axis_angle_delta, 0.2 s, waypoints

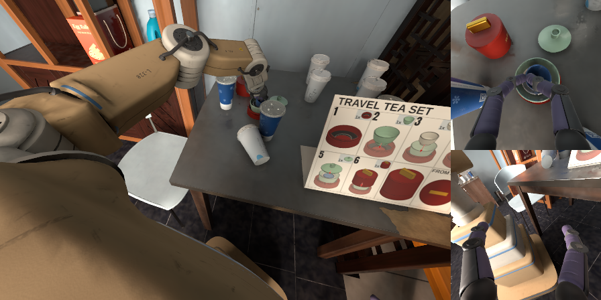R 220 -241 778, 11 96 -27, 89 -22 -40, 126, tips 0 -74 146, 0 74 147. L 690 342 847, 62 21 -75, 15 -98 -15, 0, tips 0 7 145, 0 -6 146. Base. Camera 88 46 1287, 49 39 -78, 62 -78 0

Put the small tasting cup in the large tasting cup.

right position: 0.0 0.0 0.0; rotation: -0.58 -0.81 0.05 0.1; thumb: 0.0 0.0 0.0; index: 0.0 0.0 0.0
left position: 0.0 0.0 -1.3; rotation: 0.24 -0.93 0.28 0.1; thumb: 0.0 -1.5 -0.8; index: 0.0 2.1 -1.1
base: 0.0 0.0 0.0
